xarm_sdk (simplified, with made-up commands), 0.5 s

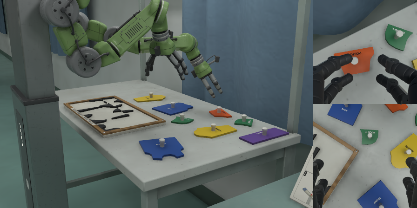R 354 -147 242, 30 25 -92, 57 -82 -4, 126, tips 18 -74 147, 18 74 147, -18 74 147, -18 -74 147. L 645 -96 117, 44 -26 -86, -50 -87 0, 39, tips 18 28 146, 18 -28 146, -18 -28 146, -18 28 146. Base. Camera -343 -1272 491, 48 83 -27, 86 -50 -2
right.set_servo_cartesian([354.4, -147.3, 242.5, -177.7, -22.6, 34.1])
right.set_gripper_position(850)
right.move_thumb(18.4, -73.8, 146.7)
right.move_index(18.4, 73.6, 146.7)
right.move_middle(-18.4, 73.6, 146.7)
right.move_ring(-18.4, -73.7, 146.7)
left.set_servo_cartesian([644.6, -95.6, 117.1, 179.7, -30.9, -29.7])
left.set_gripper_position(265)
left.move_thumb(18.4, 27.7, 146.4)
left.move_index(18.4, -27.7, 146.4)
left.move_middle(-18.4, -27.7, 146.4)
left.move_ring(-18.4, 27.7, 146.4)
base.move(0.0, 0.0, 0.0)

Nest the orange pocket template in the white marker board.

right.set_servo_cartesian([354.1, -147.2, 242.4, -177.7, -22.6, 34.1])
left.set_servo_cartesian([684.8, -95.1, 100.3, 180.2, -31.2, -27.7])
left.set_gripper_position(269)
left.move_thumb(18.4, 27.9, 146.4)
left.move_index(18.4, -27.9, 146.5)
left.move_middle(-18.4, -27.9, 146.5)
left.move_ring(-18.4, 27.9, 146.5)
